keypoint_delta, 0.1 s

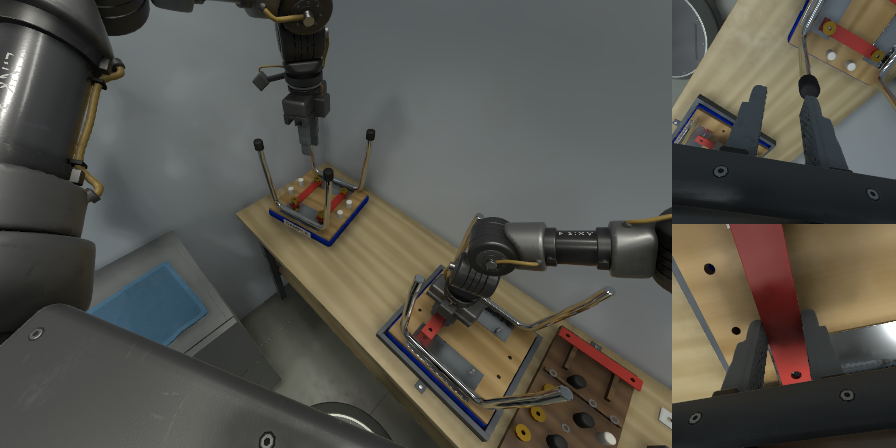R 269 667 262, 0 100 0, 69 0 -73, 29. L -58 342 524, 1 100 0, 34 0 94, 29. Base. Camera 752, 0 76 65, 100 0 0

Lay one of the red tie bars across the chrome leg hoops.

R500515500519499479479499522 L500500500 B500500500
